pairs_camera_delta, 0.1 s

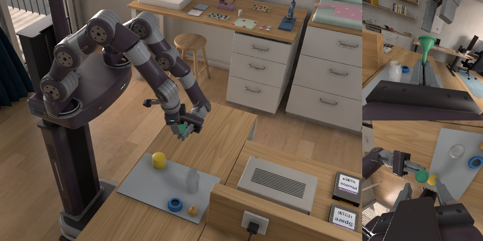R -16 11 1384, 15 49 86, -1 87 -50, 61. L 3 63 1479, -41 56 -72, -90 -34 26, 9. Base. Camera 1173, 2 -77 -64

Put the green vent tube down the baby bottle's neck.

R: position x=+0 y=+0 z=+0 | L: position x=+0 y=-2 z=-1 rotation rx=-2.8 ry=+3.0 rz=-2.9 grip=-9 | base forward=+0 left=+0 turn_left=+0.0
